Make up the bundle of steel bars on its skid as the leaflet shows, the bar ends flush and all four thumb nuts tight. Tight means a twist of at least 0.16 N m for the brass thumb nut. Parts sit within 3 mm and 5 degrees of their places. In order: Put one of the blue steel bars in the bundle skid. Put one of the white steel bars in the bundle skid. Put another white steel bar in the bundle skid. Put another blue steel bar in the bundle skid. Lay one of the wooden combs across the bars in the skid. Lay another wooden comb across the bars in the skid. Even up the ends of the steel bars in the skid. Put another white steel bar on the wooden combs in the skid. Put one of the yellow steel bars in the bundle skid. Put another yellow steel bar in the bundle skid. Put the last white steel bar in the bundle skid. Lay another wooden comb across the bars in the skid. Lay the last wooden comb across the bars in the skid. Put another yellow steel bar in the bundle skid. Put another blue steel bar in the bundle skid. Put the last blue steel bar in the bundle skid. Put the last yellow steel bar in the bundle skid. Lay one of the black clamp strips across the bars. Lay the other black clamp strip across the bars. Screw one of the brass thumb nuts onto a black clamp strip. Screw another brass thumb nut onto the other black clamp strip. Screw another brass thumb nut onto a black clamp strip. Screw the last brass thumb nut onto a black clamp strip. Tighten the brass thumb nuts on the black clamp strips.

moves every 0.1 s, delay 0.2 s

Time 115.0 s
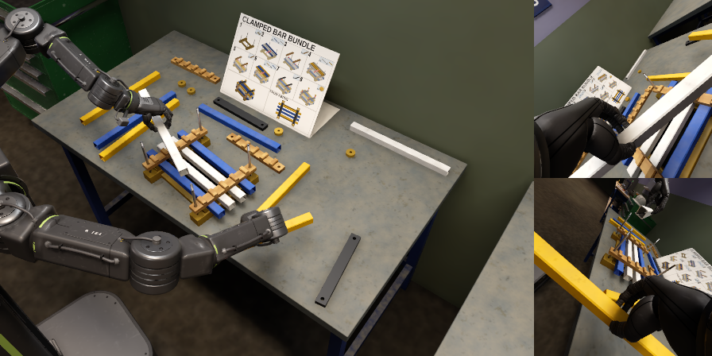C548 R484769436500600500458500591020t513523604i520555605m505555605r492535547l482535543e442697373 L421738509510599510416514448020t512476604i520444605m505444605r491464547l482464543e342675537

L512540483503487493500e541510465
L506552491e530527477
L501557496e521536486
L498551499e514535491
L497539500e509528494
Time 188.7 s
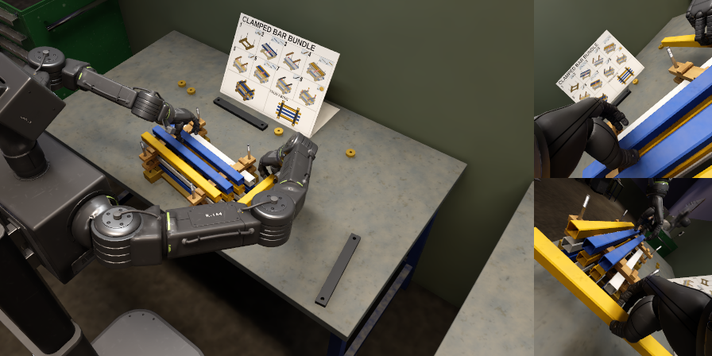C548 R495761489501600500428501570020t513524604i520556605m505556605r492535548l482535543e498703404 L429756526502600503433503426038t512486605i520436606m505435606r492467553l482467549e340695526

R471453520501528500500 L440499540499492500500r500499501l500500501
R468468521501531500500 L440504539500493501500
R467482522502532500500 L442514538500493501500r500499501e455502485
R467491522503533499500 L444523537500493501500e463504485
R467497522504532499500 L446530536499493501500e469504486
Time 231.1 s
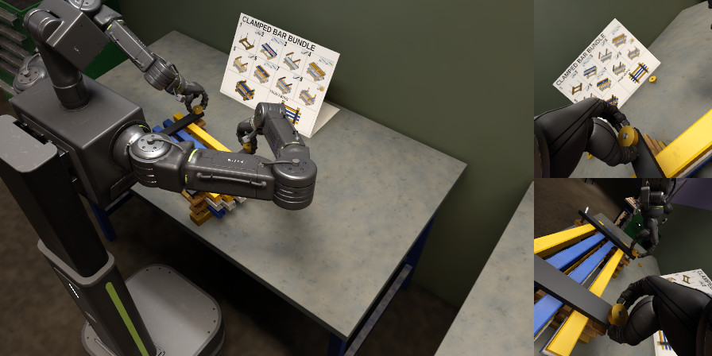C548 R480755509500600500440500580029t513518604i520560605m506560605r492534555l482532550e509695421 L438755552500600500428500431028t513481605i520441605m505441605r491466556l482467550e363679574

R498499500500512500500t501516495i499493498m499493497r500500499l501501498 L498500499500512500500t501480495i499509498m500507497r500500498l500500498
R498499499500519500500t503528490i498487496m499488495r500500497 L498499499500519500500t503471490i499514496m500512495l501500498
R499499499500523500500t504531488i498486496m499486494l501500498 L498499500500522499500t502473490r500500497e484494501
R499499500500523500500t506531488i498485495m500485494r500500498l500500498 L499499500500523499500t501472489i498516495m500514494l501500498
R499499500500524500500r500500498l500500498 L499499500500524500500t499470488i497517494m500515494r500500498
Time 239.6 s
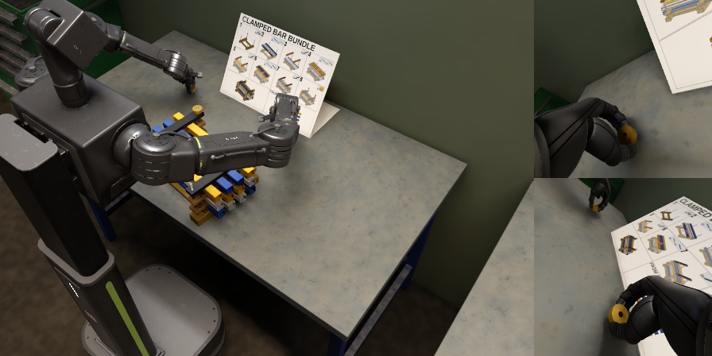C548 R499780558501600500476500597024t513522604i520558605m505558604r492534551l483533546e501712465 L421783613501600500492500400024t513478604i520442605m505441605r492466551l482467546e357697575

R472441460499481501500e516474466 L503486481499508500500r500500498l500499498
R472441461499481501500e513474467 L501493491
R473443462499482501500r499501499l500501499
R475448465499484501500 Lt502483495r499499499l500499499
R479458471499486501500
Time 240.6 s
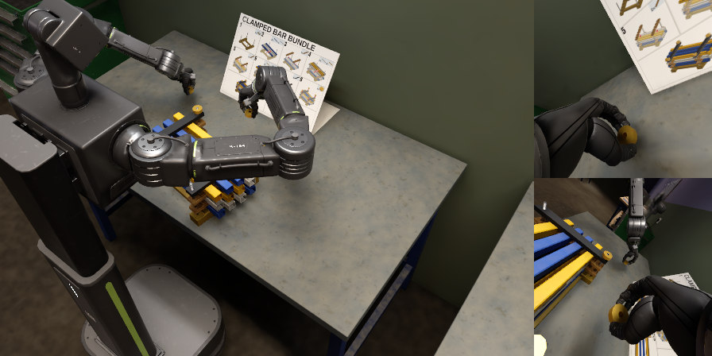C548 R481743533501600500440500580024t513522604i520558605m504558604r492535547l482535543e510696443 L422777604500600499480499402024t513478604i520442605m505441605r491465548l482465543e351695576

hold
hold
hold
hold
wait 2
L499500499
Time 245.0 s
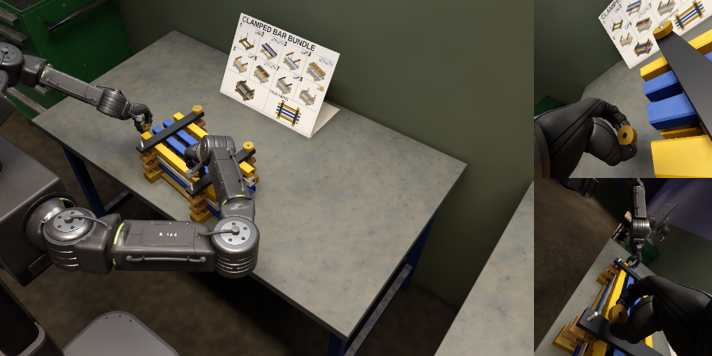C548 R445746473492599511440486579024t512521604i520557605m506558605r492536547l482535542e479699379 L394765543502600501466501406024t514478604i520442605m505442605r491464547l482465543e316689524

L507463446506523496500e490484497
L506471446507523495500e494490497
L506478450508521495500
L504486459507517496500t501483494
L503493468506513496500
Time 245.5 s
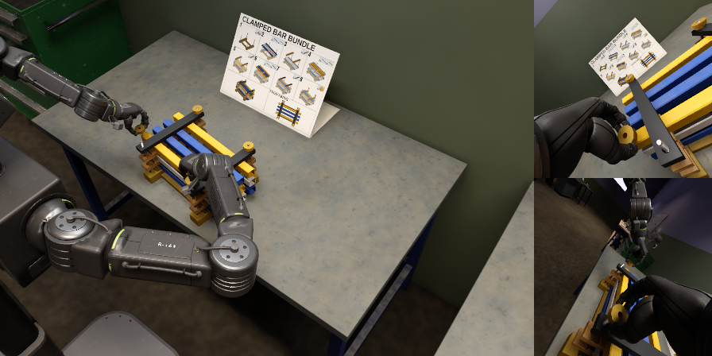C548 R443748470488598516441480578024t514521604i520557605m505557604r492536547l482535542e479701374 L397750521509599509438513423024t514478605i520442605m504442605r491464547l482465543e311682523

L502498480504508497500
Rt500518494m500492497
L499500496t500484495
hold
hold
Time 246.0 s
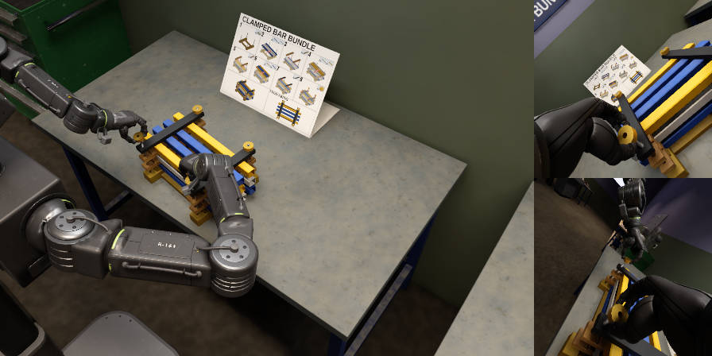C548 R443748470488598516441480578023t514521604i520557605m505558604r492536547l482535542e479701374 L398748513515598514430520432024t514478604i520442605m504442605r491464547l482465543e312683523

R499503499501501501500 L499501499501501499500
R499507499502501502500 L498503498502501498500
R499507500 L498505498
R498504501 L498506498
R497501502499500499500 L500505499
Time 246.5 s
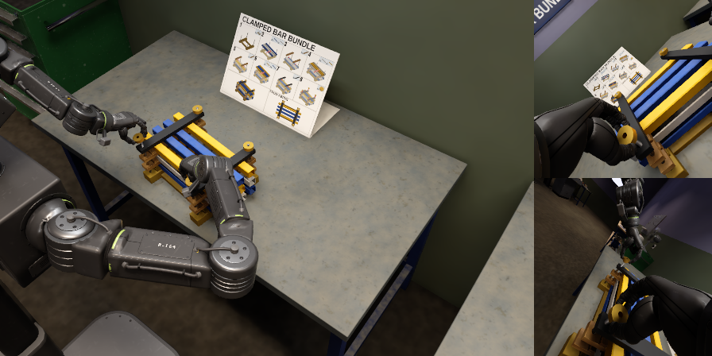C548 R443750470487598518442478578023t513522604i520557605m505558604r492536547l482535542e479702373 L398749512516597515430522433024t513478604i520442605m504442605r491464547l482465543e311684523

R496501503497500498500 L501504501
R496500503492500495500 L502501502499500501500
R496501503489500492500 L503501504497500503500
R497501503489500491500e502490522 L503502504494500507500
R498501502491500492500 L502503503490500510500
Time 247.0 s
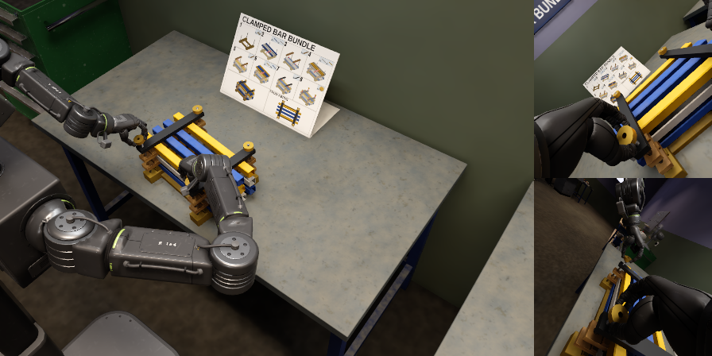C548 R442751471490599512441484579024t513521604i520557605m505558604r492536547l482535542e479702376 L399750512516598515429522433024t513478604i520442605m504442605r491464547l482465543e312685523

L500501501490500510500
L500500500492500508500
hold
L499499499
hold
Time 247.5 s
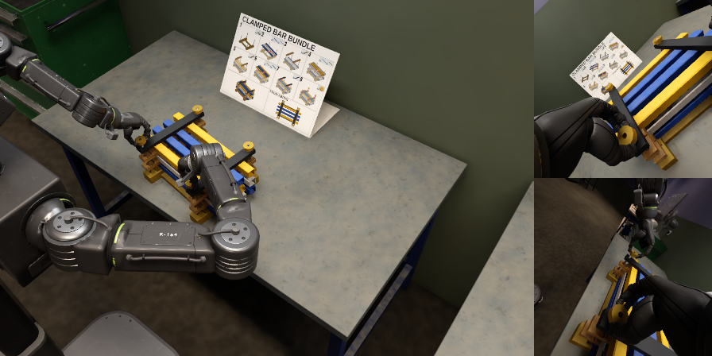C548 R442752471498600502441497580024t513521604i520557605m505558604r492536547l482535542e480699382 L399752513502600502428503431024t513478604i520442605m504442605r491464547l482465543e315681523

hold
hold
hold
R498499500 Lt500483495m501508497
hold
hold
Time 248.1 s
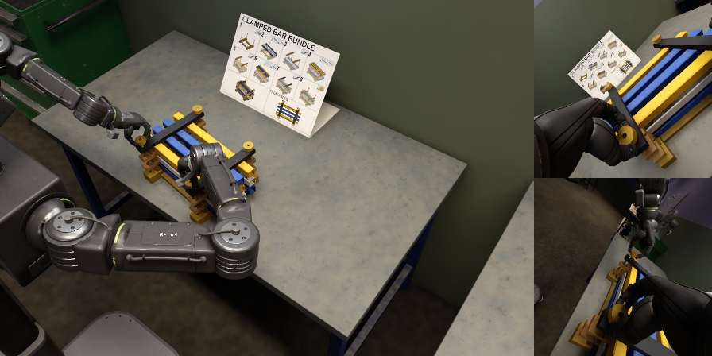C548 R442751471498600502441497580024t513521604i520557605m505558604r492536547l482535542e480699382 L399752513502600502428503431024t513478604i520442605m505442605r491464547l482465543e315681523

hold
R498503499499499500500 L499503499e504498500
R498506499 L499505499e505500500
R498507499 L499506499
R499505500500500499500t500513497i499494499m500494498 L499505500t502487497i499507498m500507498
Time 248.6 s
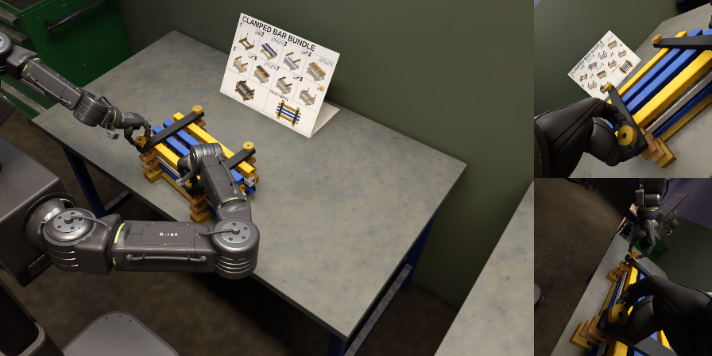C548 R442752471498600502440498580024t513521604i520557605m505558604r492536547l482535542e480700383 L399753513502600502428503431024t511478604i520442605m506441605r491464547l482465543e316681523

R498503500t500505499i500498499m500498499 L499503500t501496499i500502499m500502499
R496501501t500499500i500501500m500501500 L499501502t500501500i500499500m500499500
R490501502499500499500t500499500i500502500m500501500 L499501510498499501500t500501500i500499500m500499500
R483501504498499499500t501499500i500503500m500502500 L500500518497499502500t500502500i500498500m500498500
R479500508t501500500i500503500m500503500 L504499523498500502500t499501500i500497500m500497500
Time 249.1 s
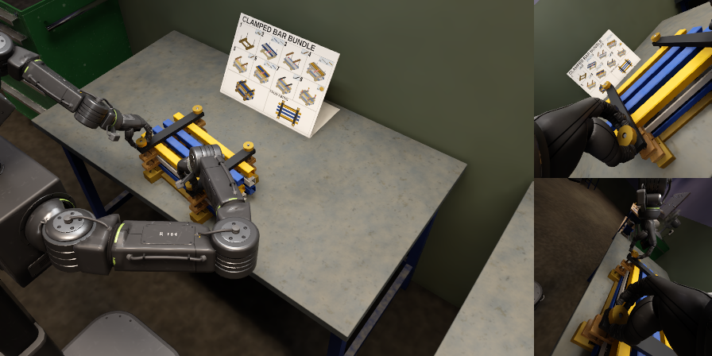C548 R441754471499600501440498580028t512517604i520558605m505558604r492536547l482535542e479700384 L399754514502600502428502431028t512481604i521441605m506440605r491464547l482465543e316681523

R478500514t502500499i500505500m500505500r500499501l500500501 L509499523t499501499i500495500m500495500r500500501l500501501
R484500519m500504501l500499503 L515500518m500497500r500502503l500500502
R491500522t499506500r500500504l500499505 L520500511t502496500r500501505l500502504
R502500520t496507500r500499503 L521500501t504494500r500501503l500501502
R511500515t494506500i500501500m500501500r500499506l500500502 L518499491t507493501r500500502l501502503e521498499
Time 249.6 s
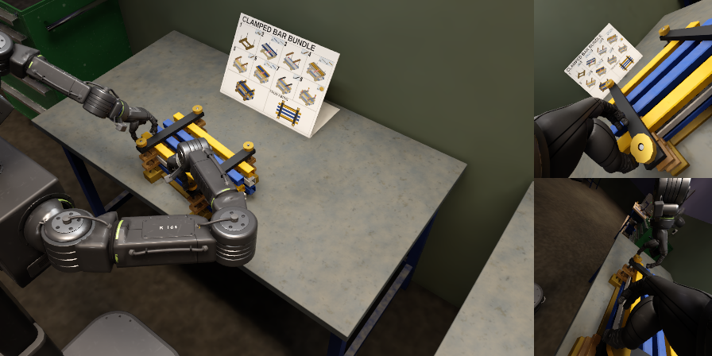C548 R433754477500600499439500579040t518511604i520564605m505564605r492535549l482534545e479701392 L403754522500600500428499431042t507490604i521436605m506435605r492466550l481466545e319681523

R518500506t493503500l500500501 L511499482t509495501i499500500r500500502l501501503
R519499497t496500500r500500504l500500501 L503499477t510499501
R516499488r500500502l501499503e502497488 L493499477t510504501r500500502
R511499482t499496500 L485500481t507509501r500500502l500500501
R503499479t501493501l501500501 L480500490t503512501
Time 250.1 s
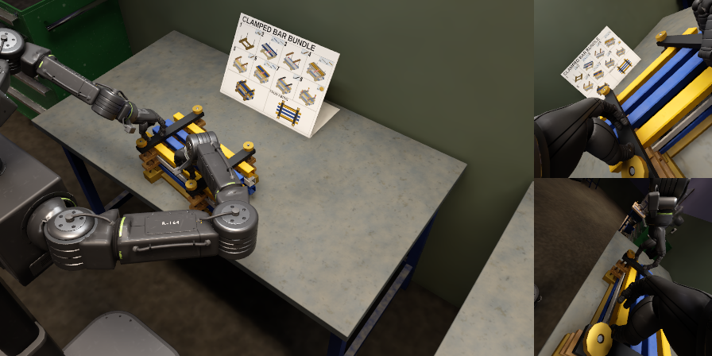C548 R440754480500600500439500579031t510521604i520564605m505565605r492534555l482533549e479701393 L408754517500600500428500431027t516475603i520436605m506435605r492466554l482468549e324680523

R496500480t503492501 L479501499t498513501
R487500484t507492501 L482500508t496512501
R481500491t510496501 L487500515t495508501
R478500500t511500501 L496500519t493504500
R480500509t509505500 L505500520t492499500
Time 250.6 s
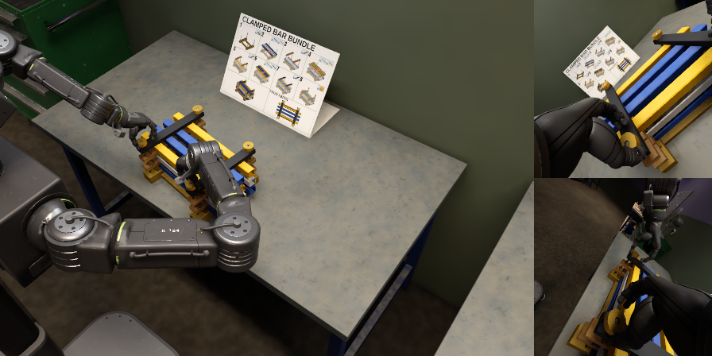C548 R439754473500600500439500579045t508507604i520564605m505565605r492534556l482533550e479700387 L401754517500600500428500431044t521492605i520436605m506435605r492466555l482468550e317681523

R486500516t506508500 L513500516t491495500e513497500
R493500520t502510500 L518500510t492489500
R503500519t499509500 L519500500t497485500
R511500514t496506500 L517500491t503484500
R516500505t495503500 L511499483t507487500
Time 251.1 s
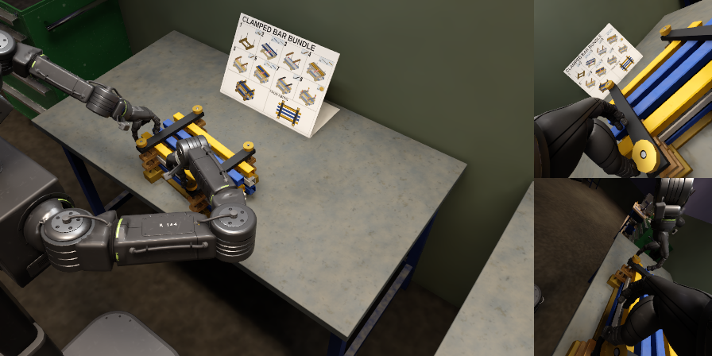C548 R433754479500600500439500579037t519515605i520564605m505565605r492534556l482533550e478701394 L405754523500600500428499431045t504493604i520436605m506435605r492466555l482468550e320680523

R518500496t495500500 L503499478t510493501
R516499488t496498500 L494499477t511499501
R512500482t497494500 L486500481500499500500t510507502
R504500478t499490500 L481501489t507513503
R496500478t502488501e502496485 L478501497t502518503e484500500
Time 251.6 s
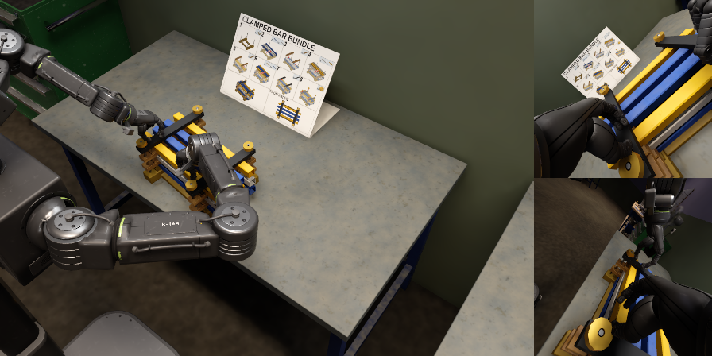C548 R441754479500600500439500579028t510523603i520564605m505565605r492534556l482533550e479701391 L407754516500600500428500431021t516469602i520436605m506435605r492466555l482468550e323681523

R486500483t505489501 L480501507t496521503
R480499491t508493501 L485501515t494519502
R478500501t509498501 L495501520t492512500
R480500510t508503501 L505500520t492504500
R486500516t506507500 L514500515t491498500
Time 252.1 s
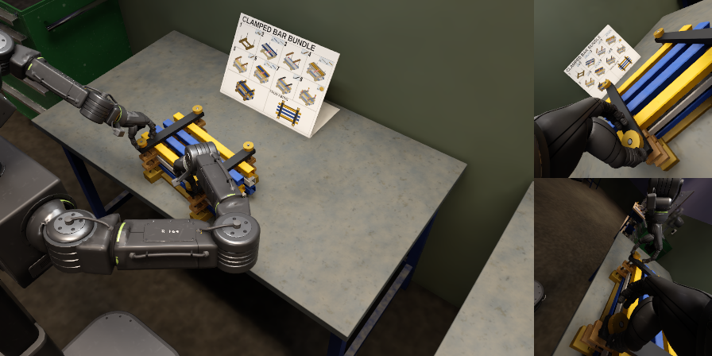C548 R437754473500600500439500579047t511505604i520564605m505565605r492534556l482533550e479700388 L400754518500600500428500430047t519495605i520436605m506435605r492466555l482468550e316681523

R493500519t502510500 L518499508t491492500
R503500518t498511500 L519499499t495487500
R510500515t496510500 L517500491t502485500
R517500506t494506500 L511500483t508485501e516497499
R520500497t492502500 L504500478t513489501e511499499
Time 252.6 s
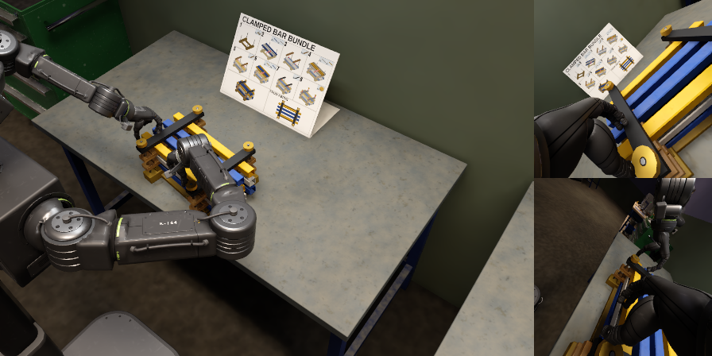C548 R434754481500600499439500579036t520516604i520564605m505565605r492534556l482533550e478701395 L406755522500600500428499431044t500492603i520436605m506435605r492466555l482468550e322681523

R517499487t496499500 L494500477t514496501e500498500
R513499481t496494500 L486500480t513504502
R504500478t498490501 L480501487t511512503
R495500478t502488501 L478501496t506519504
R486500483t505490501 L480502506t499522504
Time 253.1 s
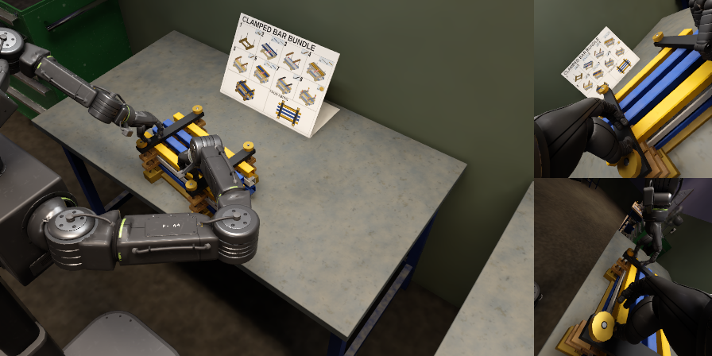C548 R442755477500600500439500579032t508520603i520564605m505565605r492534556l482533550e479701389 L405754515500600500428500431021t519469601i520436605m506435605r492466555l482468550e322680523

R480499491t508494501 L485501515t494521503
R478500502t508499501 L495501520t491514501
R480500510t507503500 L504501520t490506500
R487501516t503506500e498500520 L513501515t490499500
R494500519t500509500e498498520 L518500509t492492500
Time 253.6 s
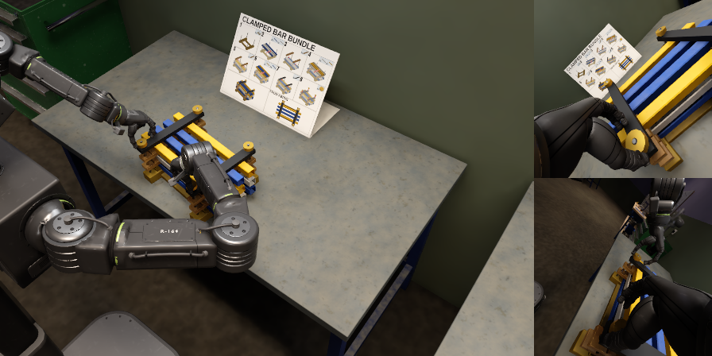C548 R435755474500600500439500579047t515505605i520564605m505565605r492534556l482533550e479701389 L401755520500600500428499430052t519500604i520436605m506435605r492466555l482468550e317681523

R503500518t497510500 L519500500t495487500
R510500515t495509499 L517500491t502484500
R517500507t493506499 L512500483t508484501
R520500497t493502500 L505499478t513487501e511497499
R518499487t497499500 L495500476t515493501e501497500
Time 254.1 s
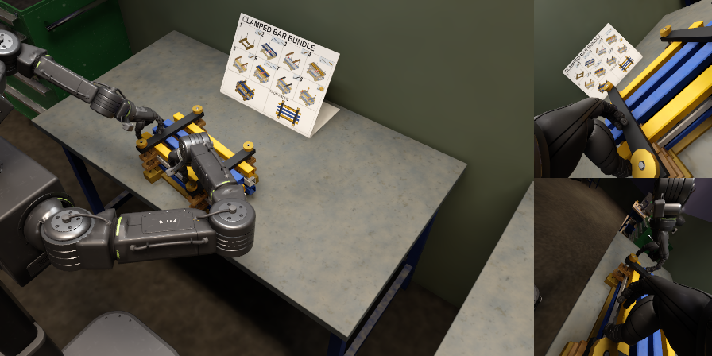C548 R436755482500600499439500579035t515517604i520564605m505565605r492534556l482533550e478701395 L407755521500600500428499431039t499487602i520436605m506435605r492466555l482468550e323681523

R513499480t498494501 L486500479t515502502e495500500
R504499478t500493501 L480501487t511510503
R495500479t503491501 L478501497t506516503
R486500485t506492501 L480502507t499519503
R480500492t508496501 L486501515t494517502
